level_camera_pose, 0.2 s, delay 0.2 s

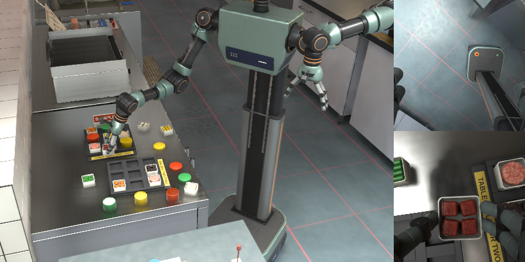R -370 1127 1594, -40 91 -6, -15 0 99, 47, tips 0 -32 146, 12 32 147, -12 32 146. L 412 783 1421, 0 100 0, -84 0 53, 126, tips 0 75 145, 12 -74 147, -12 -74 147. Base. Camera 1226, 1 55 84, 100 -2 0
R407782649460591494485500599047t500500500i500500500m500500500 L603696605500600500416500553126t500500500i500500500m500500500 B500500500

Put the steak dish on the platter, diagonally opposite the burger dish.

R416785639461591490476500597032t500504499i500496499m500497500
